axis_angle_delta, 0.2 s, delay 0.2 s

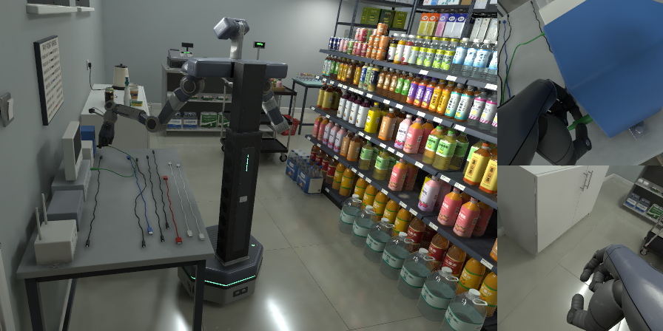R 440 -274 158, 0 34 -94, 100 -1 0, 10, tips 17 29 106, 17 65 108, 6 43 74, -10 40 66, -21 39 60. L 372 611 31, 10 21 -97, 95 -31 3, 0, tips 19 -36 105, 19 -56 108, 6 -45 63, -10 -43 56, -22 -42 51. Base. Camera -1601 978 752, 76 -53 -37, -53 -84 10

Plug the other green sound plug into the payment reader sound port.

right position: 0.0 0.0 0.0; rotation: -0.97 0.26 0.01 0.1; gripper: 1.0; thumb: 0.1 -0.1 0.1; index: 0.0 0.0 0.0; middle: 0.0 0.0 0.0; ring: 0.0 0.0 -0.1; little: 0.0 0.0 0.0
left position: 0.4 1.0 0.3; rotation: 0.72 -0.68 -0.14 0.3; thumb: 0.4 -2.8 -2.0; index: 0.7 2.6 -2.2; middle: 0.0 0.1 0.0; ring: 0.0 0.0 -0.1; little: 0.0 0.0 0.0
base: 0.0 0.0 0.0
